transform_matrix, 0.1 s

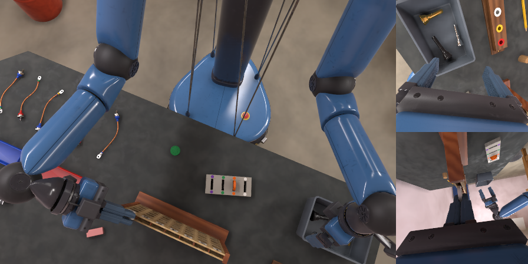R 621 -150 232, 13 81 -56, -99 16 0, 5. L 540 328 139, 23 3 -97, 76 -63 16, 94. Camera 525 -10 855, -20 -5 -98, -24 97 0
right matrix: -0.093 -0.987 0.133 0.621 -0.557 0.163 0.814 -0.150 -0.825 0.001 -0.565 0.232; gripper: 0.005
left matrix: 0.606 0.760 0.234 0.540 0.777 -0.628 0.028 0.328 0.168 0.165 -0.972 0.139; gripper: 0.094

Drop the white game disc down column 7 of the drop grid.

right matrix: -0.093 -0.987 0.134 0.621 -0.557 0.163 0.814 -0.150 -0.825 0.001 -0.565 0.227; gripper: 0.000
left matrix: 0.606 0.760 0.234 0.540 0.777 -0.629 0.028 0.328 0.168 0.165 -0.972 0.139
